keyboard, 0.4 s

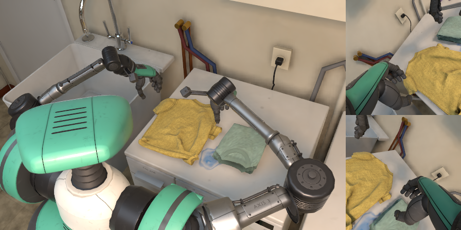R 77 823 799, 0 100 0, 17 0 99, 44, tips 15 17 124, 21 76 125, 4 76 126, -13 77 122, -27 79 110. L -157 826 929, 1 100 0, -82 0 -57, 44, tips 14 -17 124, 21 -76 126, 4 -77 126, -13 -77 121, -28 -79 110. Base. Camera 1831, -6 71 70, 100 9 0

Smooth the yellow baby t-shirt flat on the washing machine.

L> d16 f14 w25 q4 x1
